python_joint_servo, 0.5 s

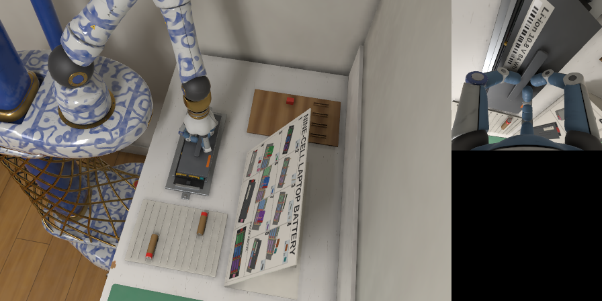R joints -38 38 -38 135 65 23 -55, 387 15 45, 4 -2 -100, 100 -1 4, 17, tips 0 -19 132, 12 9 131, -12 9 131. Torso joints 573. Base. Camera 566 -728 1213, -8 53 -85, 99 17 2
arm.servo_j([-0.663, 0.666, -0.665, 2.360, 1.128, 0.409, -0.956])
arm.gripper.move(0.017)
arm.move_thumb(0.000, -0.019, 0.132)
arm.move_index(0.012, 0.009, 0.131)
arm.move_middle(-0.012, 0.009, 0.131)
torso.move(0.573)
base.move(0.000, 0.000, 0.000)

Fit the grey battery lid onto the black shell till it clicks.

arm.servo_j([-0.611, 0.650, -0.606, 2.398, 1.207, 0.345, -1.048])
arm.gripper.move(0.002)
arm.move_thumb(0.000, -0.015, 0.130)
arm.move_index(0.010, 0.006, 0.129)
arm.move_middle(-0.010, 0.006, 0.129)
